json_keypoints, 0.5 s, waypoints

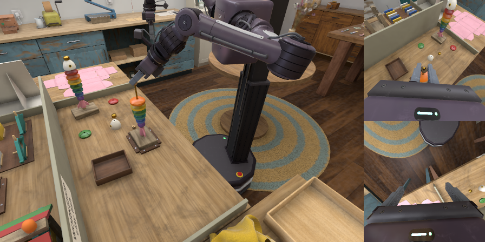R 460 -219 308, 1 -1 -100, -1 100 -1, 110. L 523 339 296, 66 -24 -71, -34 -94 0, 16. Camera 434 1018 626, -10 -78 -61, -99 12 0
{"right": {"points": [459.0, -218.5, 428.0, 460.0, -284.1, 308.3, 459.3, -154.2, 307.6]}, "left": {"points": [443.6, 367.2, 381.3, 517.1, 321.8, 296.1, 529.3, 355.8, 296.1]}}

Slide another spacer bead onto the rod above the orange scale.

{"right": {"points": [459.1, -218.3, 427.9, 460.0, -284.0, 308.3, 459.4, -154.0, 307.6]}, "left": {"points": [443.3, 367.1, 321.2, 515.0, 316.0, 236.1, 531.2, 361.4, 236.2]}}
